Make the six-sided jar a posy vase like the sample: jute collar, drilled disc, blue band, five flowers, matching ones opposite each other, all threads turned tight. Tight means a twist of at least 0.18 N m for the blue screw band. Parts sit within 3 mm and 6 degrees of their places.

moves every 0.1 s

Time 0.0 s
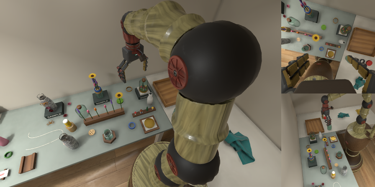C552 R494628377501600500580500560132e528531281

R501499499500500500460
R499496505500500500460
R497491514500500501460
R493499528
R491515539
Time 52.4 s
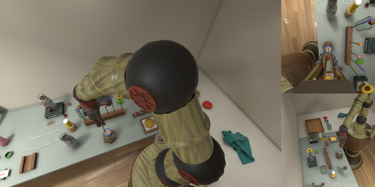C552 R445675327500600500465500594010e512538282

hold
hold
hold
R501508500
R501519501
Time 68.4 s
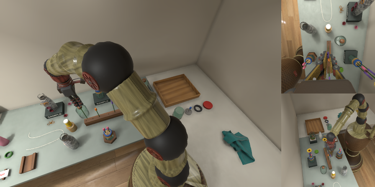C552 R411664355499600500461499592007e489548299

R548472491500494499500
R548475485499494499500
R547478480499494499500
R546481475500494499500
R545484470500494499500
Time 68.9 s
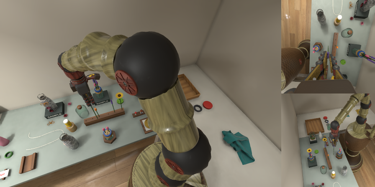C552 R434652347499600500451499587007e509537287

R540492465500494499500
R534500465499494499500
R523509472499496499500
R513514483499497499500
R505514493
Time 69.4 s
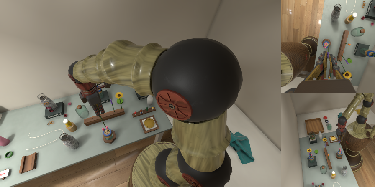C552 R448653333500600500444500583007e521534277

R502509498
R502504499
R502501499
R502499499
hold
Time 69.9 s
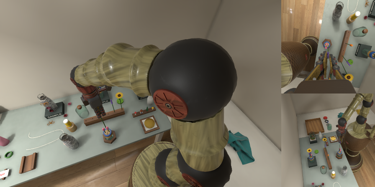C552 R449656332500600500443500582007e521534277

hold
hold
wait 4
R502505500
R502511500
R502513500
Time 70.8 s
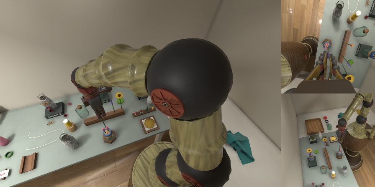C552 R449659332500600500443500582007e519535278

R502509500
R502508500
R502507500
R501504500
R501500500
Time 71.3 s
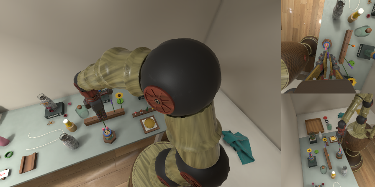C552 R449664332500600500443501582007e518536279

hold
hold
R502508500
R501520500
R501531499
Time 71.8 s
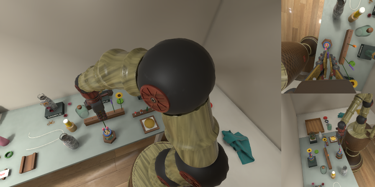C552 R449668332500600500443501582007e515537281

R500534500
R502533499
R502527499
R502520499
R502513500501500500514
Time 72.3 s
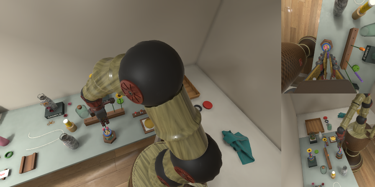C552 R449683332500600499443501582007e508541286

R502506500
hold
hold
hold
hold
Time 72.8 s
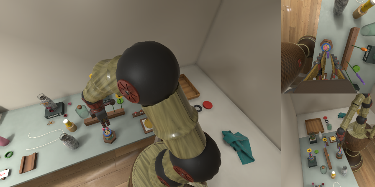C552 R449685332501600500443500582021e507541287

hold
hold
hold
hold
R501486500
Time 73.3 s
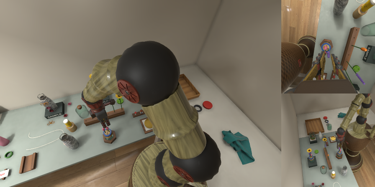C552 R449685332501600500443500582022e507541287

R501472501500501501506
R503461511500503501500
R506461524500505500500
R507467540500507500500
R507477550499508500500
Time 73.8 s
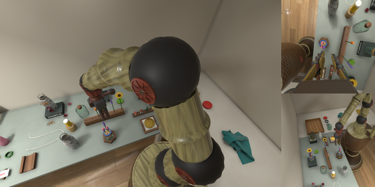C552 R450669342500600500449499586028e513538285

R508487555499508500500
R509493556500508500500
R510501554501508500500
R509508549502507499500
R507515535501506499500
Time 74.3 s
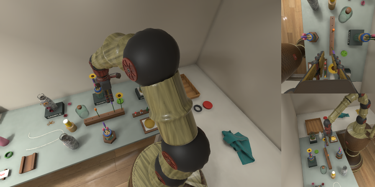C552 R453667368500600499461501592028e508542299

R504518521501504500500
R503515508
R502509502
R502505499
hold
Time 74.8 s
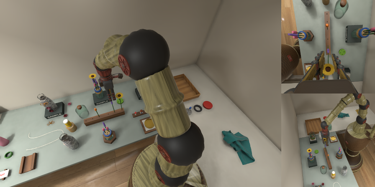C552 R454674374500600500464500593028e506545304

hold
hold
R501499500
hold
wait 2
R501510499
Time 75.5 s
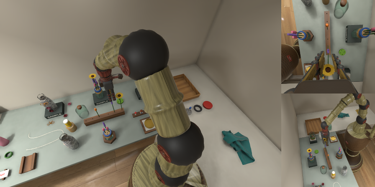C552 R454675374500600500464500593028e506545305

R500521499
R500526499
R499521501
R501512499
R501504499
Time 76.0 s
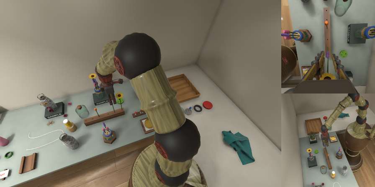C552 R454686374500600499464500593028e502549309

hold
R502498499500500500481
hold
R501498500
hold
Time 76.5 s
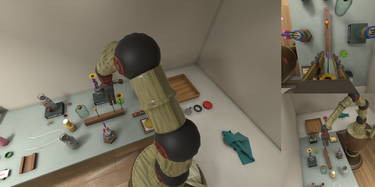C552 R454686374500600500464500593027e502549309

hold
hold
hold
hold
R502499500500500500497
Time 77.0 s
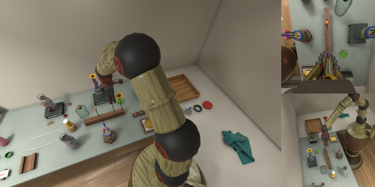C552 R454686374500600500464500593009e502549309

hold
hold
hold
R501485499
R501470499501501500500
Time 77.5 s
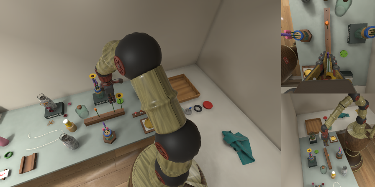C552 R454682373500600500465500593007e503548308

R502454496501504500500
R505448489500509500500
R507447480499515500500
R509451470499521500500
R509455462499525500500
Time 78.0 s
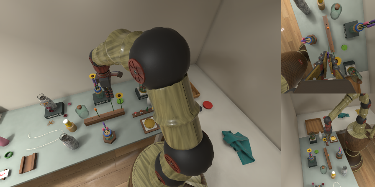C552 R456658364500600501488499599007e512539294

R509457458499526500500
R507461455499525500500
R504464453499525500500
R500468450499525500500
R496473448498525500500
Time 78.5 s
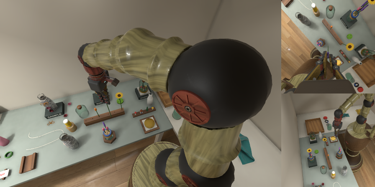C552 R457639341499600502533499595007e527533274

R489483447498525500500
R483496451498524500500
R483520466498518500500
R487539483498512500500
R493544494
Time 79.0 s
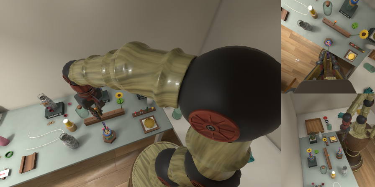C552 R450647324500600500561499580007e529533270

R498535499
R501522499
R503512498
R502505499
R501502500
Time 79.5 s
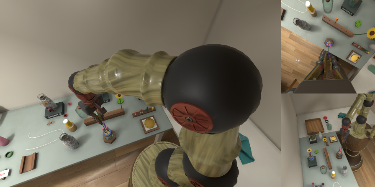C552 R450656324500600500561500579007e525534273

hold
hold
hold
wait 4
R502505500
R502511501
